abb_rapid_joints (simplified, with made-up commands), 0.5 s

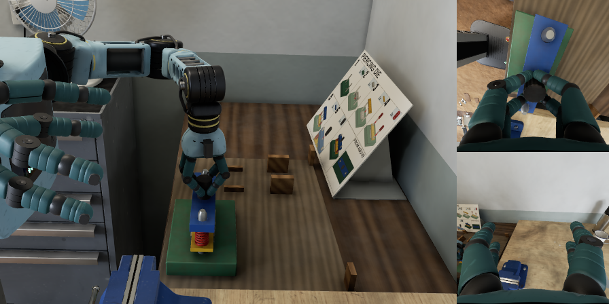R joints 16 63 71 143 -81 103 -60, 305 -346 500, 94 16 -29, 16 -99 -4, 112, tips 19 -66 131, 19 66 131, -19 66 131, -19 -66 131. L joints 76 45 -75 121 -96 100 89, 388 127 156, 0 0 -100, 97 25 0, 0, tips 20 8 129, 19 -7 130, -19 -7 130, -19 11 130. Torso joints 705. Base. Camera 418 -717 704, 2 87 -48, 100 0 3
T_ROB_R: MoveAbsJ [16.0,63.3,71.1,142.6,-81.4,103.5,-59.6], v10, fine, tool0;
T_ROB_R: g_MoveTo 111.7;
T_ROB_R: Set_thumb [18.6,-65.9,131.2];
T_ROB_R: Set_index [18.6,65.7,131.2];
T_ROB_R: Set_middle [-18.6,65.7,131.2];
T_ROB_R: Set_ring [-18.6,-65.7,131.2];
T_ROB_L: MoveAbsJ [76.0,44.9,-74.7,121.3,-95.8,99.6,89.3], v10, fine, tool0;
T_ROB_L: g_MoveTo 0.0;
T_ROB_L: Set_thumb [19.9,7.5,128.6];
T_ROB_L: Set_index [18.6,-6.7,130.5];
T_ROB_L: Set_middle [-18.6,-7.5,129.8];
T_ROB_L: Set_ring [-18.6,11.3,130.2];
Set_torso [705.4];
Set_base [0.0,0.0,0.0];

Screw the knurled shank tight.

T_ROB_R: MoveAbsJ [16.0,63.2,71.2,142.6,-81.3,103.6,-59.7], v10, fine, tool0;
T_ROB_L: MoveAbsJ [78.3,45.3,-77.0,121.5,-94.9,98.1,13.9], v20, fine, tool0;
T_ROB_L: Set_thumb [18.3,-11.5,117.8];
T_ROB_L: Set_index [18.6,27.5,104.3];
T_ROB_L: Set_middle [-18.6,25.0,106.6];
T_ROB_L: Set_ring [-18.6,-23.1,106.6];
